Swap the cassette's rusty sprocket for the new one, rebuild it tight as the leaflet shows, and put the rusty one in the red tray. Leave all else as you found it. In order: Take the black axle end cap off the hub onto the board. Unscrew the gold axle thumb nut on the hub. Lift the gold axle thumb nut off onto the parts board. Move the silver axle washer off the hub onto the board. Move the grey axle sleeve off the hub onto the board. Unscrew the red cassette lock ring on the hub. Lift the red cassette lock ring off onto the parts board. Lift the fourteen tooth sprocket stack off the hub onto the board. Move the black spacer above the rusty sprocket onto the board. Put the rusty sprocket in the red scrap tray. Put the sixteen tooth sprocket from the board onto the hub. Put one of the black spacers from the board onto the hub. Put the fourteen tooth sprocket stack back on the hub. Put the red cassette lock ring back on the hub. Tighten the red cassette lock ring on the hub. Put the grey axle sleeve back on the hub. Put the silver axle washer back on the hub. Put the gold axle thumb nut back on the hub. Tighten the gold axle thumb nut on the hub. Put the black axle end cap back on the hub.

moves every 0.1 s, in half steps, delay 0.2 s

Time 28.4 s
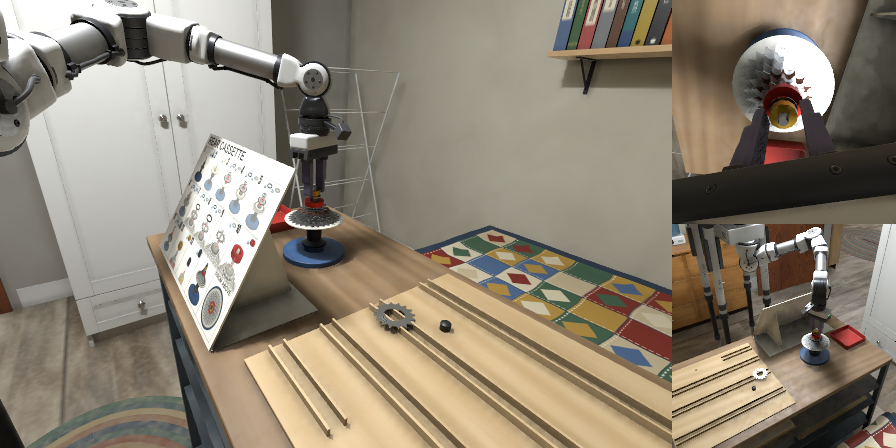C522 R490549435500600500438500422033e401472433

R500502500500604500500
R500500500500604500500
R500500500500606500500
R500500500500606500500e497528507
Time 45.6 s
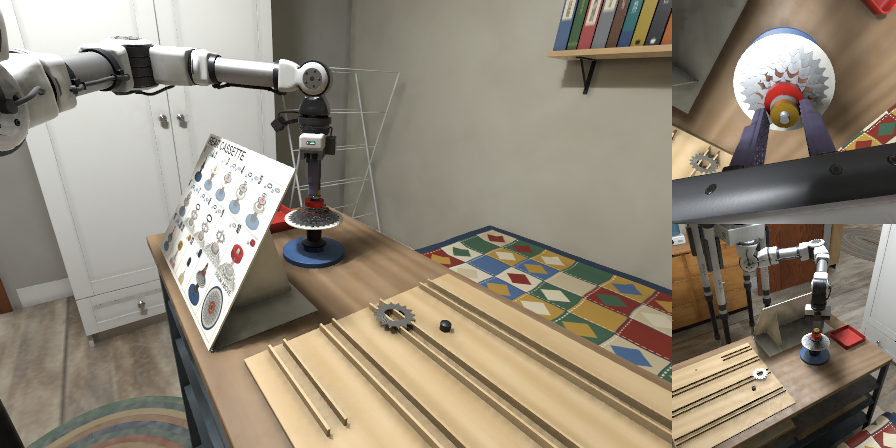C522 R490548435500600500518500598033e399487436

R500500500500604500500
R500500500500606500500
R502500501500606500500
R500502500500604500500
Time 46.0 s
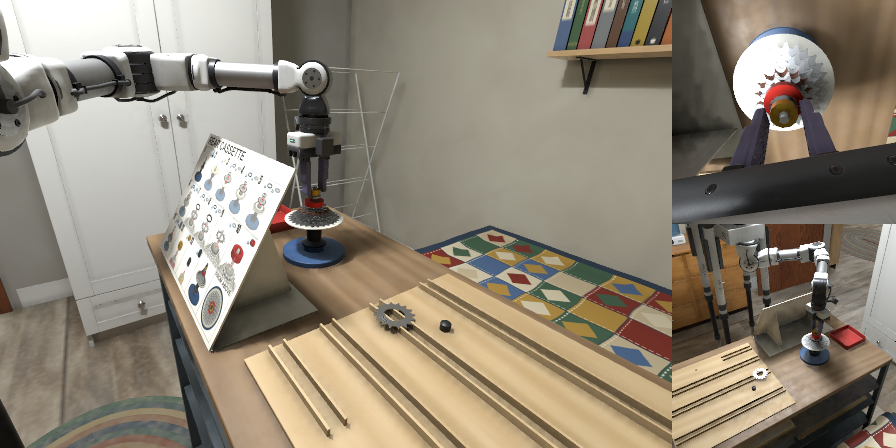C522 R489548435501600499582500557033e399490437

R500502500500604500500
R500500500500606500500
R500500500500606500500e504518502
R500500500500600500500
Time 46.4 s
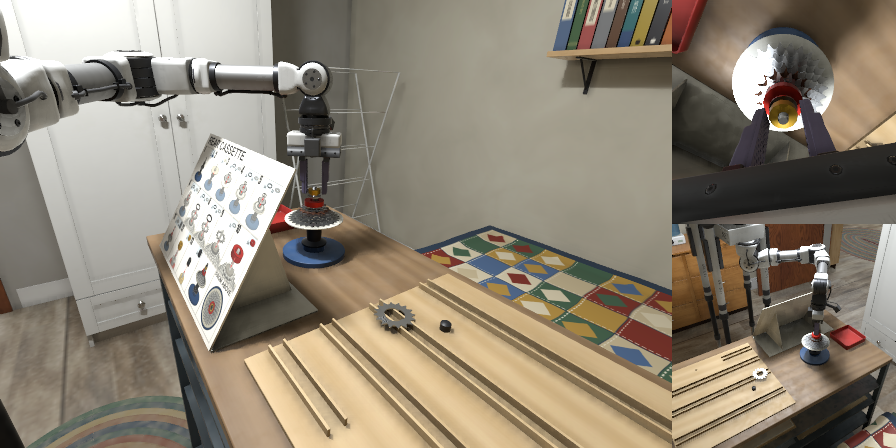C522 R490549435501600499598499482033e399492437

R500500500500582500500
R500500500500560500500
R500500500500532500500
hold
